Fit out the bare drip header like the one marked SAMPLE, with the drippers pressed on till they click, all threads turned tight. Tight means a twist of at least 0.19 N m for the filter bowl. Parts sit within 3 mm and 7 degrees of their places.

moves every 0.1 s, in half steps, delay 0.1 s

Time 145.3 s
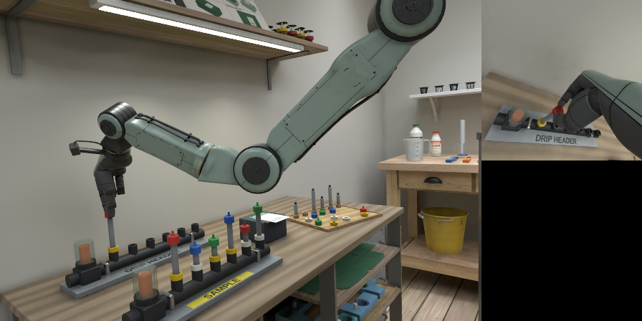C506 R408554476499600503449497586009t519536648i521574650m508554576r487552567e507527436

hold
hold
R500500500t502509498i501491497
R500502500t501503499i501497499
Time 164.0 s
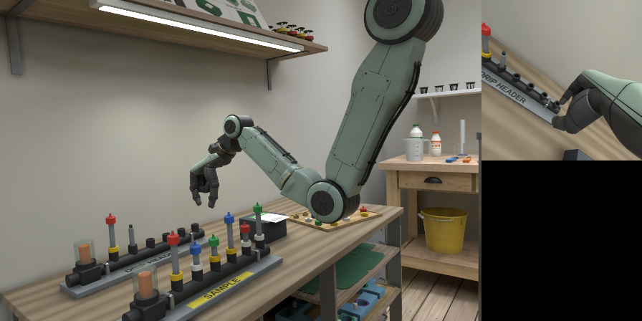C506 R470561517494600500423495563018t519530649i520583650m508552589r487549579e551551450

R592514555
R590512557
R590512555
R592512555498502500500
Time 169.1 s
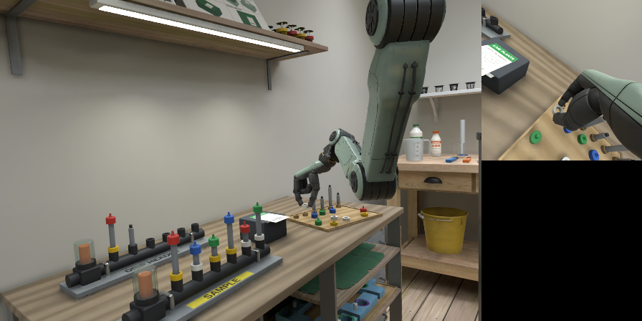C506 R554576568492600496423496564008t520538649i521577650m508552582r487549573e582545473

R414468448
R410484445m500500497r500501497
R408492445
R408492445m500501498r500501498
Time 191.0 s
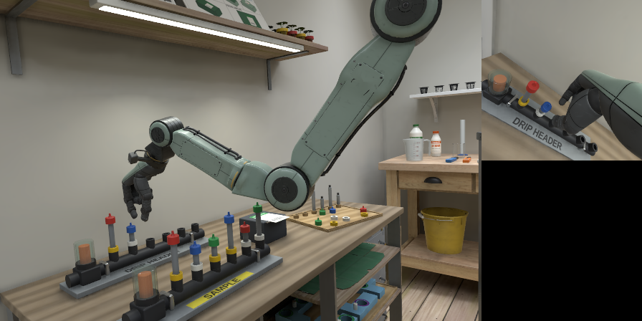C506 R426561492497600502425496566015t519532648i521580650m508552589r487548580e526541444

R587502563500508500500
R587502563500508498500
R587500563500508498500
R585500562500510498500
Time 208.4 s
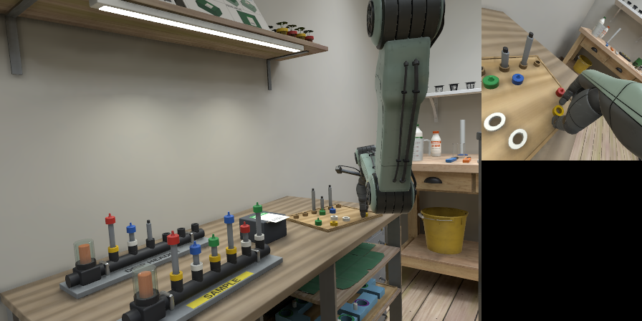C506 R612592576494600507549497587017t519531648i520581650m508552589r487549580e588551460

R500500500t500504500i501494500
Rt500504500i501494500
Rt500499500i500498499
Rt500503499i500495498m500500499r500500499
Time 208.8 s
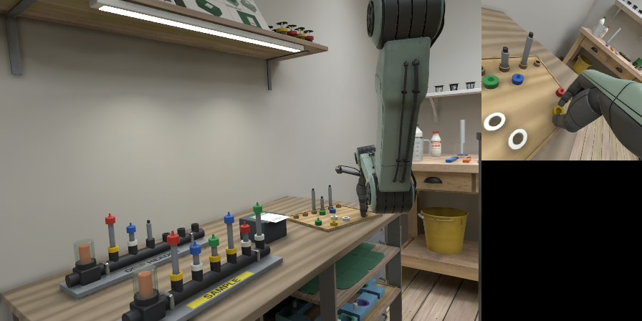C506 R612592576494600507549497587011t519535649i521576651m508553589r487549580e588551460

R500496500t501508498i501492498m500500496r500500496
R500472500t501511498i501491498
R498444500m500500496r500500496
R487420494500498500500t501511497i502490497m500500496r500500497
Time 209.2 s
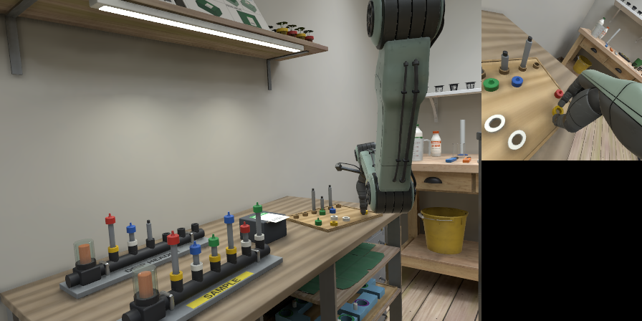C506 R612588576494600507549496587010t519535649i521574650m508553586r487549576e588551460

R469410486500496500500m500500496r500500497
R442424477500492500500m500500496r500501497
R419448466498488500500m500500496r500501497
R406472459498486502500
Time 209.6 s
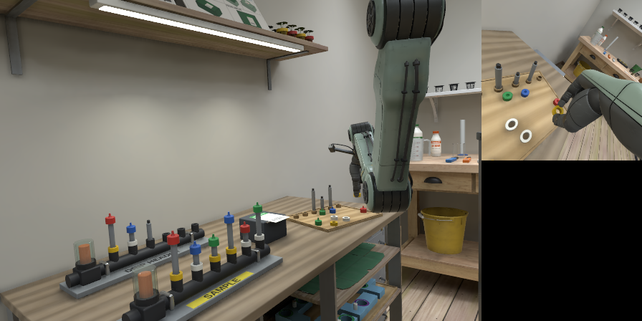C506 R603571572494600508545496589009t520535648i522574650m508553581r487549572e586551462

R400486458500484502500m500500497r500501497
R400494458498484502500
R398494458498484502500m500501498r500501498
R398494458500484502500
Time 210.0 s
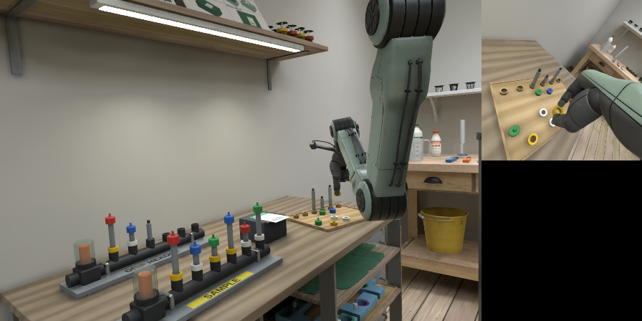C506 R581567563494600507535496594010t520535648i522574650m508553577r486551569e580553455

R398496456498484500500
R400494456498486500500
R400494458500486502500
R400494458500484502500
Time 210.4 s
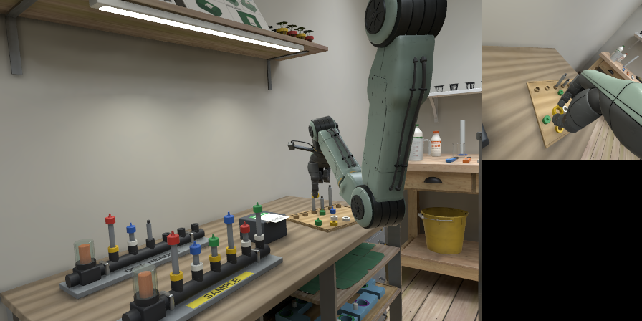C506 R559566553493600506525496597010t520535648i522574650m508554576r486551568e575555448

R400494458498484502500
R400494458498484502500
R400494458500484502500
R400494458500484502500
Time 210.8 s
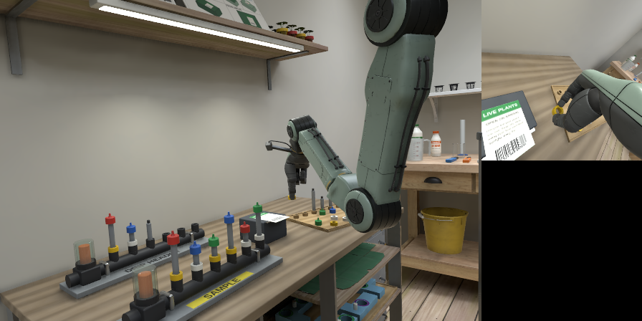C506 R537564544492600505513496599010t520535648i522574650m508554576r486551568e571556445

R400494458498484502500
R400492458498484502500
R402492458500486502500
R402494458500486500500t502511497r500501499
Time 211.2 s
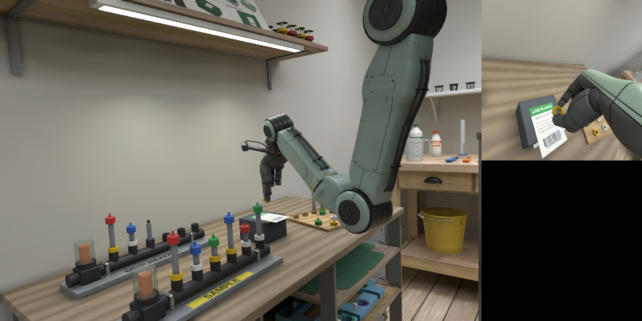C506 R514563534492600504501496600010t520535648i522574650m508554576r486551568e565555443

R400492458498484500500
R400492458498484502500
R402492460500486502500
R402494458500484502500
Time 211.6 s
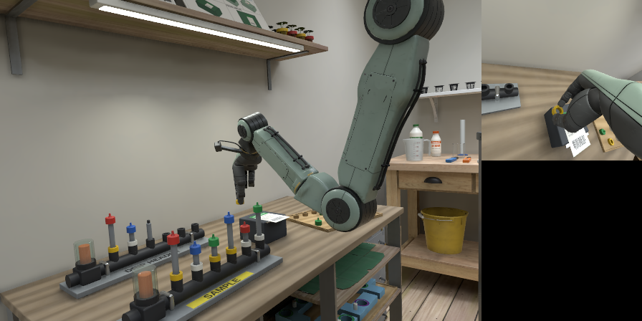C506 R492561525492600503490496599010t520535648i522574650m508554576r486552567e557554444

R400492458500484502500
R402492458500484502500
R402492458500484502500
R400492458498486502500
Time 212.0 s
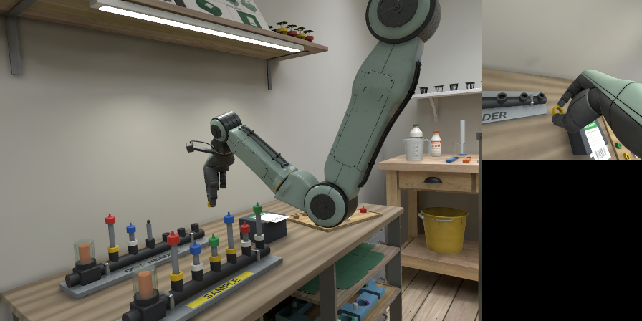C506 R470560515491600502478496597010t520535648i522574650m508554576r486552567e547551445

R400492458498486502500
R402494458500484500500
R404494459500484500500
R402494460500486502500
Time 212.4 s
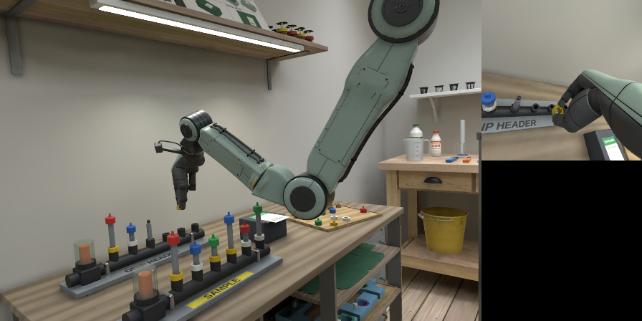C506 R448558506492600500467497594010t520535648i522574650m508554576r486552567e535546445

R406498461500486502500
R425508469500488502500
R450518480500492502500
R475514489
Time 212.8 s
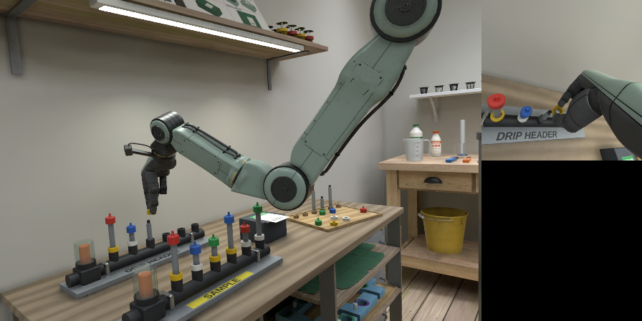C506 R429559498492600500458497591010t520535648i522574650m508554576r486552567e524539444

hold
R502500502
hold
hold
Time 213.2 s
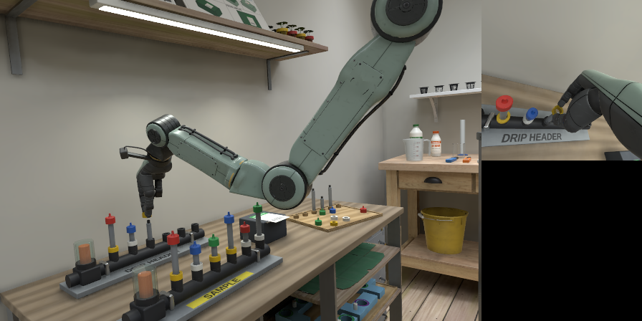C506 R427560497491600499458497590010t520535648i522574650m508554576r486552567e523539443

hold
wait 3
R504506504
R505512507
R504514504
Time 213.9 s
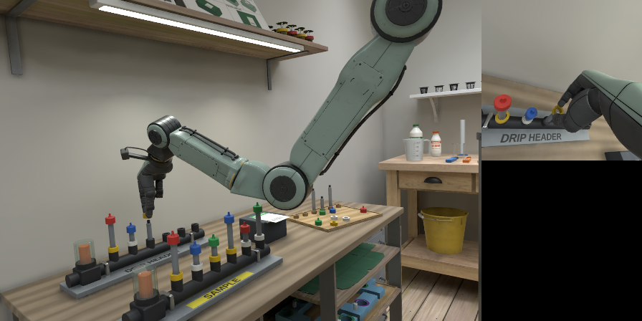C506 R428561498491600499458497591010t520535648i522574650m508554576r486552567e523539444

R500516500
R500522500
R500528500
R500532500
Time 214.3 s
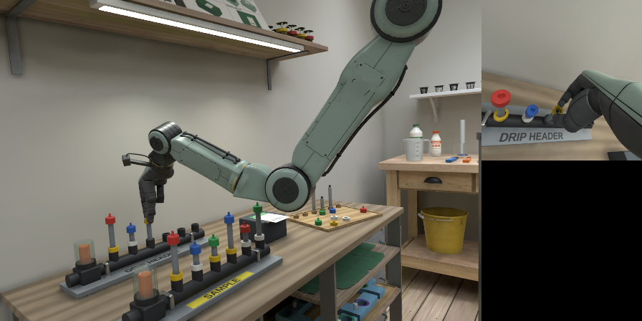C506 R428566498491600499458497591010t520535648i522574650m508554576r486552567e525540443

R500536498
R500536498
R500536498
R500528500
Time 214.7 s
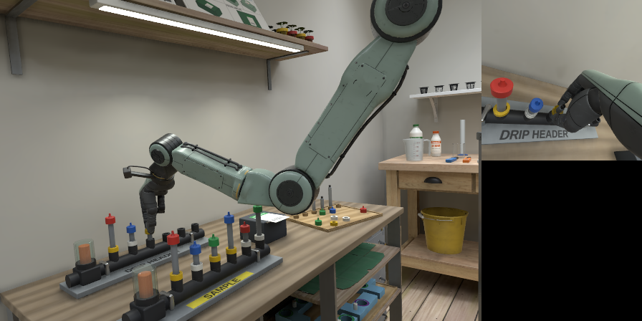C506 R428573498491600499458497591010t521535648i522574650m508554576r486552567e527542442

R500518500
hold
hold
R502500500
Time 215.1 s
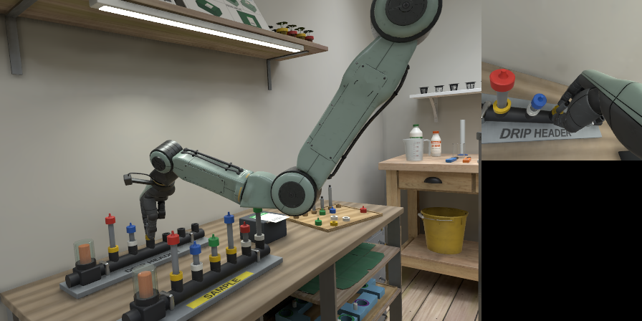C506 R428577498491600499458497590010t521536648i522574650m508554576r486552567e528542442

hold
Rt501508498i501493498
R500500500500498500500t500503499i500498499
R500500500500496500500t500499500i500501500
hold
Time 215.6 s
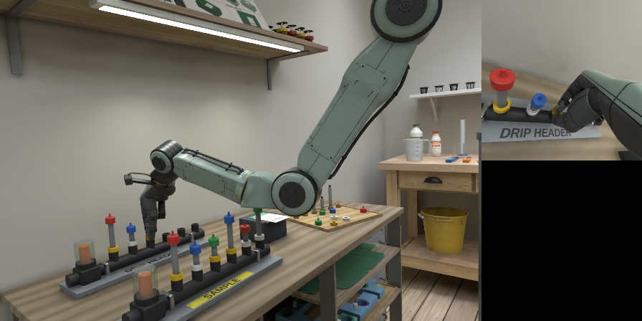C506 R428577498491600499457497590010t521535648i521575650m508554576r486552567e528542442

R500500500500502500500t500499500
Rt500499500i500501500
R502496500t500497500i500503500
R511476505t500495500i499505500
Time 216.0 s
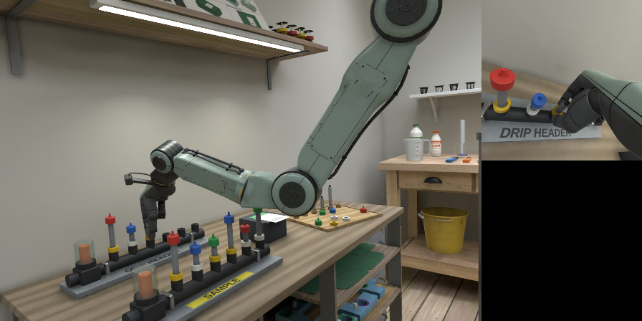C506 R428577498491600499457497590013t521533648i521576650m508554576r486552567e528542442

R525458511t500497500i499505500m500499503r500499503
R554456524t499499500m500499508r500498506
R582468536500500498500t499501500m500498509r500499506
R596478543m500498505r500499507
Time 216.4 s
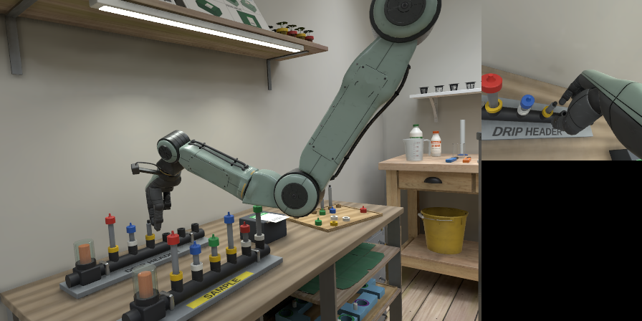C506 R434569501491600500457496590019t520530648i521582650m508553580r487551570e531544443

R600484544500500498500m500499504r500499506
R600486544r500498505
R600486544500500496500m500500503
R600488544m500501502
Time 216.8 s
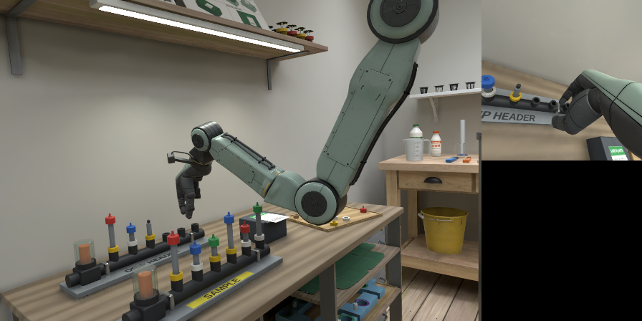C506 R456565510491600500457496590018t520530648i521582650m508551587r487549578e543549444

R600488544
R600486544502502496500m500501501
R598486544
R598486544
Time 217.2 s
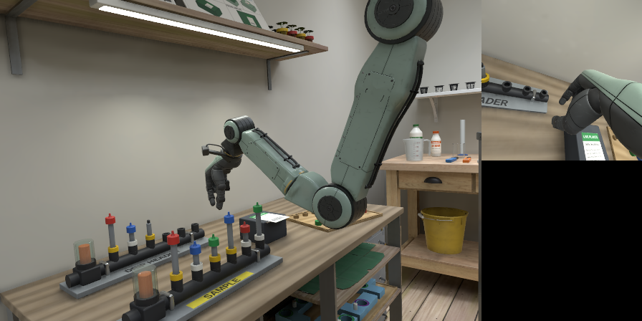C506 R479562520493600501457496590018t520530648i521582650m508552589r487548579e553553445

R598488544500500498500
R598488544500500496500
R600492542
R600500544
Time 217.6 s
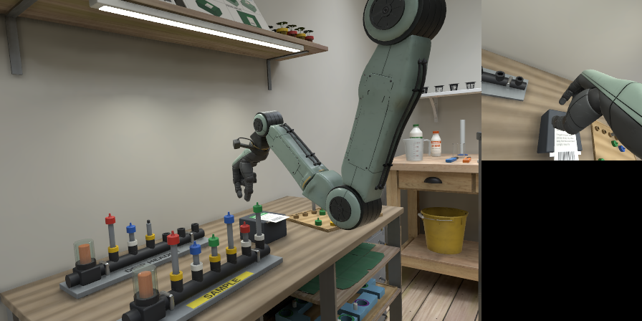C506 R500559530494600501457496590018t520530648i521582650m508552589r487548579e561554447

R598508544500500496500
R596518541
R594528541502500498500
R592538541
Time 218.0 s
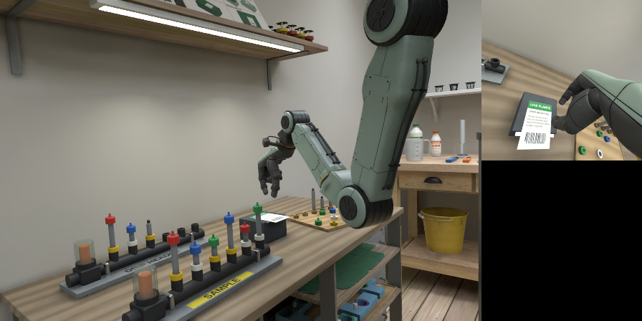C506 R523561539496600501457497590018t520530648i521582650m508552589r487548579e569555449

R592542539
R590544539500502496500
R590544541
R588546541502500496500
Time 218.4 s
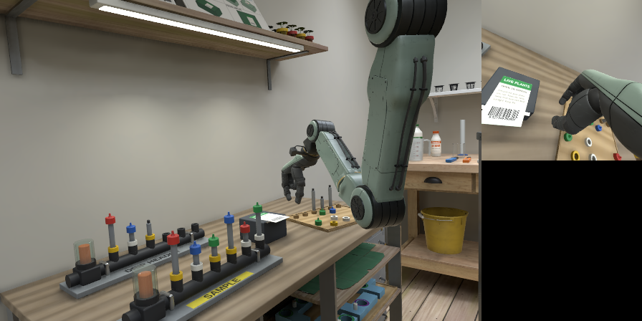C506 R543570548496600502457497590018t520530648i521582650m508552589r487548579e575555448

R584548538
R565546528
R544542517
R521526509
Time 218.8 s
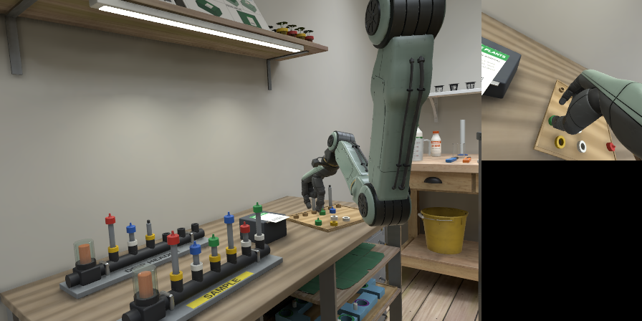C506 R561580557498600502457497590018t520530648i521582650m508552589r487548579e580555450

hold
hold
hold
hold
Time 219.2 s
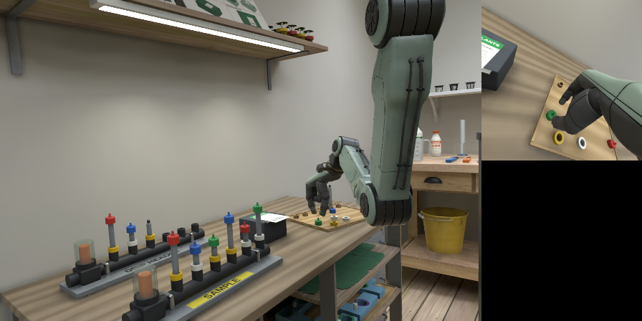C506 R564584558498600503457497590018t520530648i521582650m508552589r487548579e580555450

hold
R500520498
R498538498500502498500
R498540500
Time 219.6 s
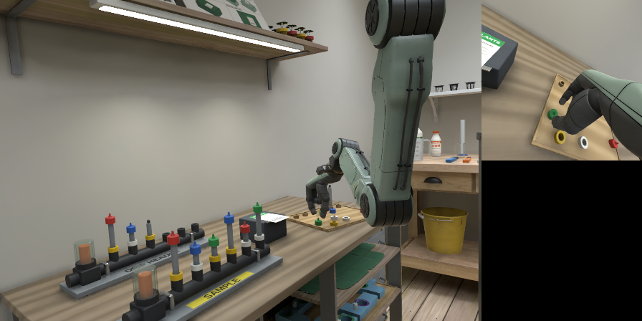C506 R564587557498600503457497590018t520530648i521582650m508552589r487548579e580555449

R500530500
R500516500
R500506500
hold
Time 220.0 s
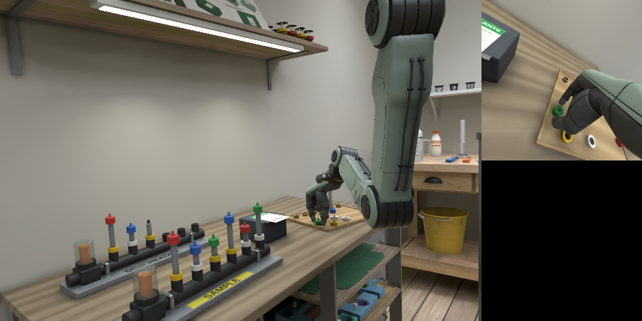C506 R564592558499600503458497591018t520530648i521582650m508552589r487548579e580556447

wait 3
Rt500503500i500496500
R500502500t500504500i500494500
Rt500504500i500494500
Rt500503500i501494500
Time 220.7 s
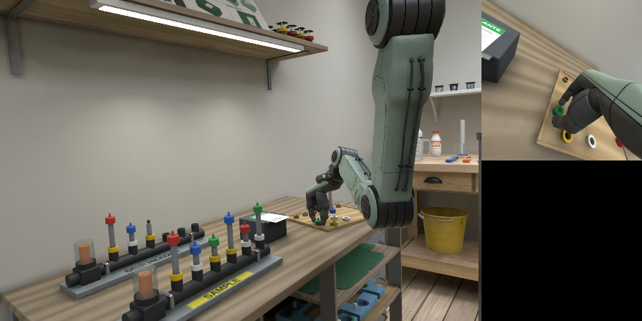C506 R564592558499600503458497591014t520533648i521579650m508552589r487548579e580556447

Rt500503500i501494500
Rt500501500i501497499
Rt501506498i501493497m500500498r500501498
R500496498t501512497i501489496m500500496r500500496
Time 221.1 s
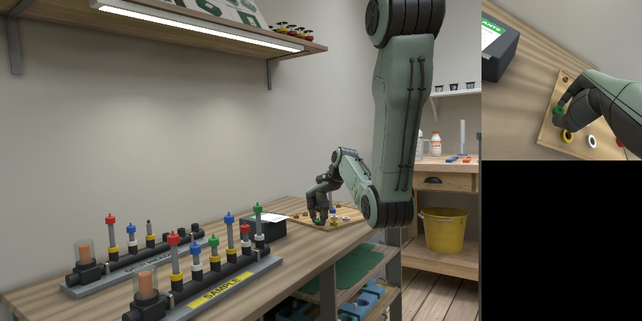C506 R564593558499600503458497591011t520534649i521575651m508552589r487548579e580556447

R500472498t501513497i501489497
R498444500m500500496r500500497
R486422496i502489497m500500496r500500497
R471412489m500500496r500500497
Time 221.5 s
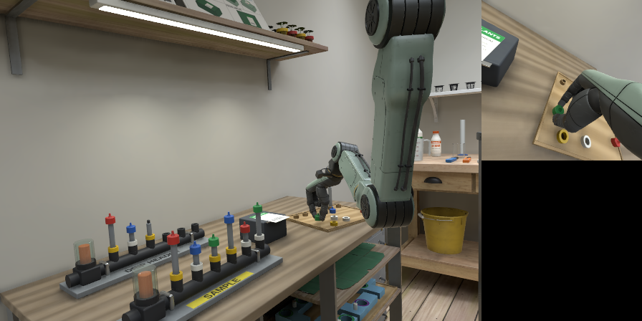C506 R564586557499600503458497591009t519535648i521574650m508552585r487548575e580555448

R446422478m500500496r500501497
R425444467m500500496r500501497
R410466459
R404482457m500501497r500501497
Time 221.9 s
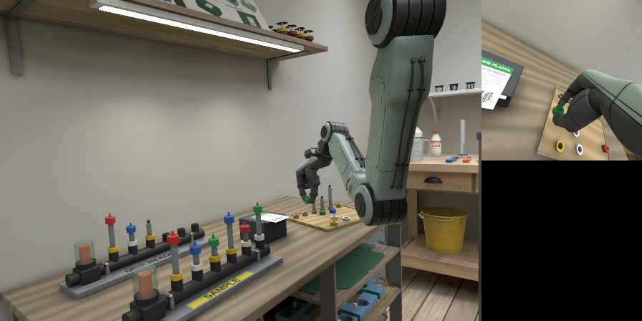C506 R553570553499600504458496591009t519536648i521574650m509553579r487549571e577555450

R402490458
R402490458
R404492459t502512497m500501499r500502499
R404490459
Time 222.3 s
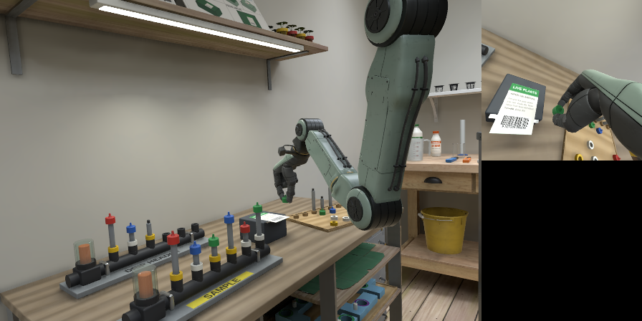C506 R531567543499600503458497591009t519536648i521574650m509553577r486550568e571556447

R402490456
R402490456
R404490459
R404490459
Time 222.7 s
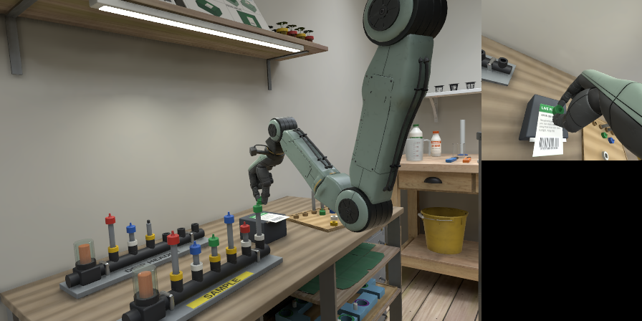C506 R509565533499600503458497591010t519536648i521574650m509554576r486552568e565555445

R404492459
R404490459
R404490459
R404490459
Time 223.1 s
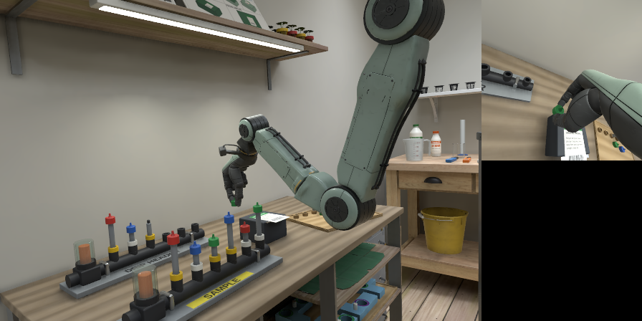C506 R488562524500600503458497591010t519536648i521574650m509554576r486552568e556553446

R402490456
R402490456t503512497
R404490459
R404490459
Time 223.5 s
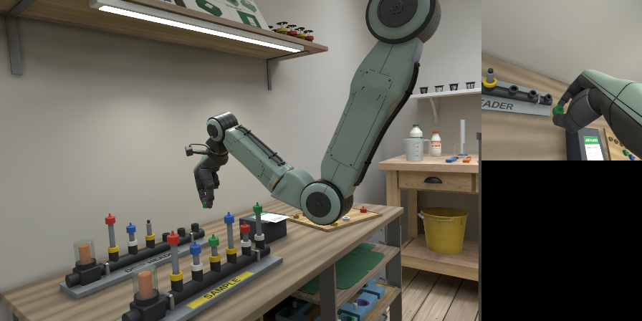C506 R466560514500600503458497591010t520536648i521574650m509554576r486552568e544549446

R404490459
R404490459
R404490459
R408494459
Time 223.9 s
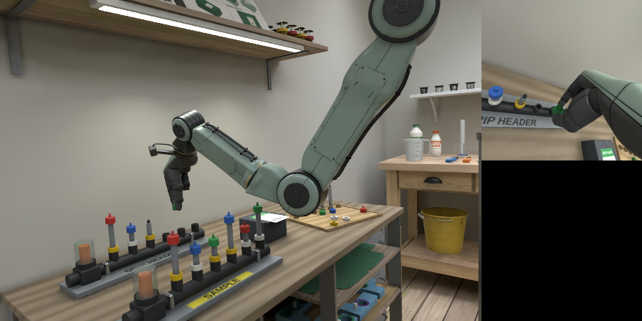C506 R444558505500600503458497591010t521536648i521574650m509554576r486552568e530543445

R427508467
R450518476
R477514489
hold
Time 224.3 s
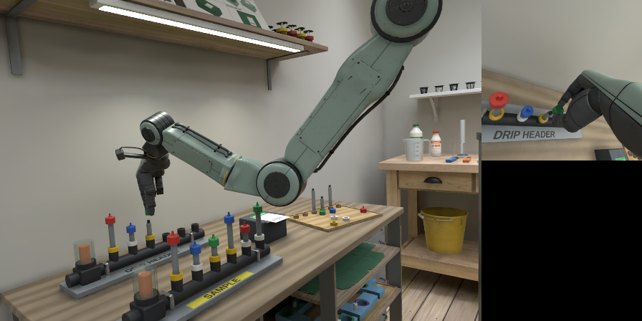C506 R428560498500600503458497591010t521536648i521574650m509554576r486552568e520536443

hold
hold
R504506502
R504512504
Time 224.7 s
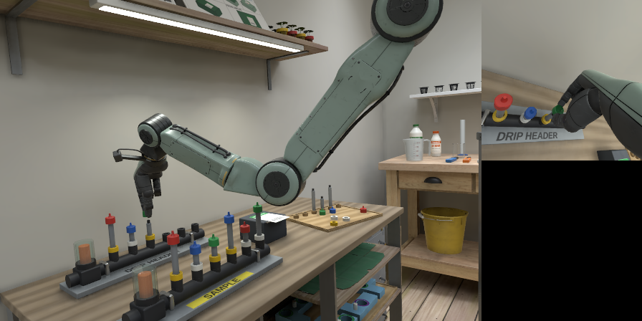C506 R427560497499600503458497591010t521536648i521574650m509554576r486552568e520536443

R504516502
R502516500
R500514500
R500512500
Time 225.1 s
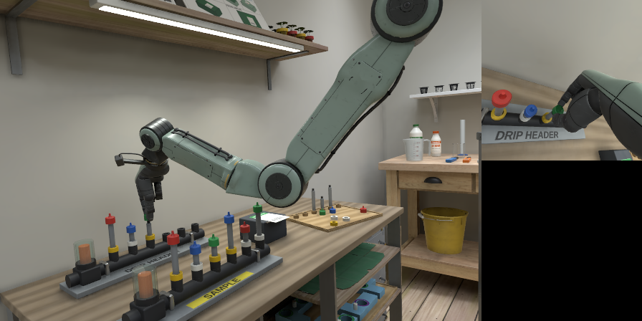C506 R428563498499600503458497591010t521536648i521574650m509554576r486552568e521537443

hold
hold
R500500500
hold
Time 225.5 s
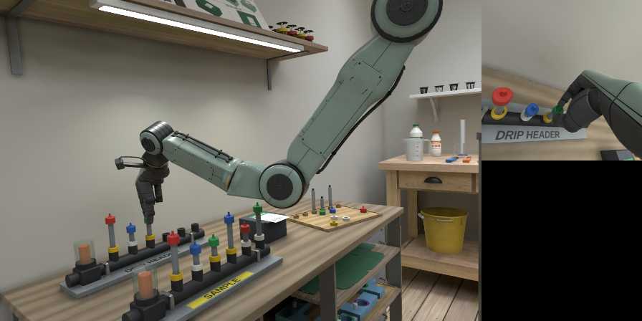C506 R428565498499600503458497591010t521536648i521574650m509554576r486552568e521538443

Rt502509498i501492498
Rt500503499i500497499
R500502500t500499500i500501500
hold
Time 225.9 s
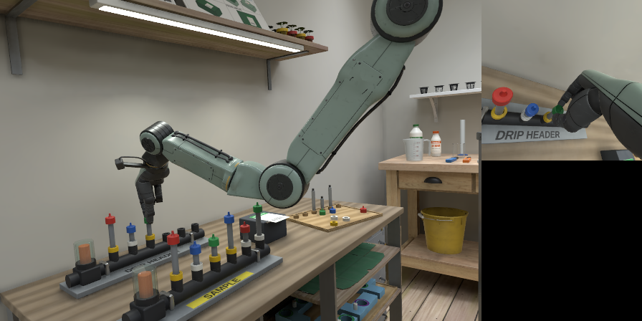C506 R428565498499600503458497591010t521535648i521575650m509554576r486552568e521538443

Rt500499500i500501500
Rt500499500
R500498500t500497500i500503500
R500482498502500502500t500495500i499506500m500498503r500498503
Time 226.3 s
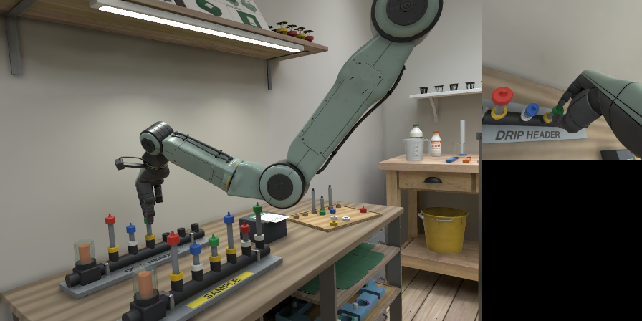C506 R428565498499600503458497591013t521534648i521576650m509554576r486552568e521538443

R500466498t499497500i499505500m500498508r500497507
R500474498t499499500m500498509r500497508
Rm499500507r500499507
Rm499501506r500500505
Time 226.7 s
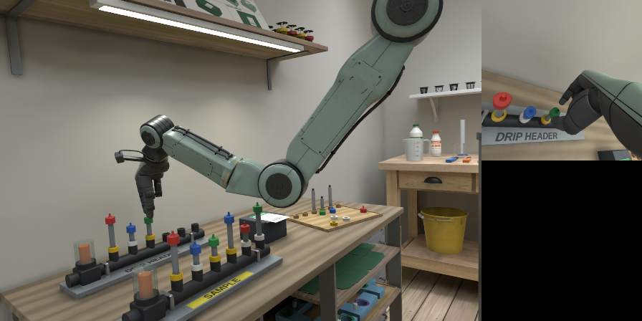C506 R428560498498600504458496591018t520530648i520582650m509552583r487549574e521537443

Rm500500503r500500503
Rt500502500i500497500m500500503r500500502
R500500500t500505500i501494500
R500502500t500508500i501491500
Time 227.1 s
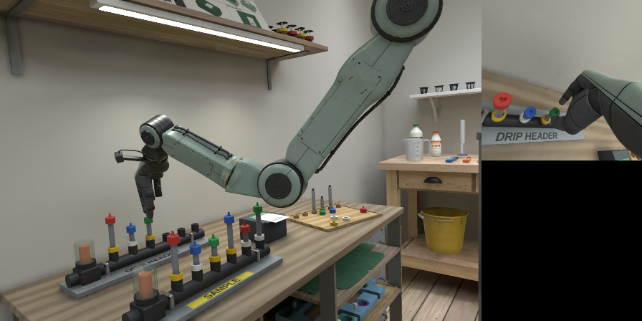C506 R428560498498600504458496591018t520530649i520582650m508552588r487549579e521537443

Rt500510500i501494500
Rt500509500i500494500
Rt500503500i500495500
Ri500498500
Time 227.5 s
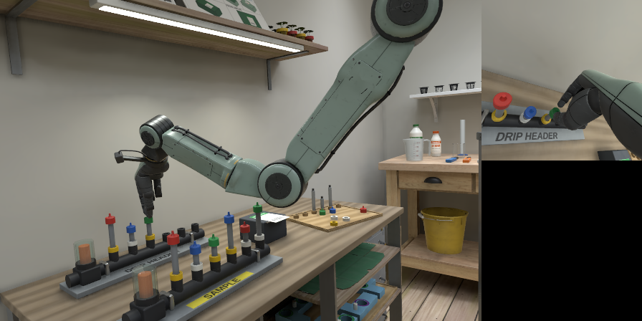C506 R428561498498600504458496591003t520541649i521573651m508552590r487549580e521537443

Rt500504499i501494498m500500499r500500499
R500502500t500501500i500499500m500501500r500499500
R500506500i500498500
R500510500t500504499i501495499m500500498r500500499
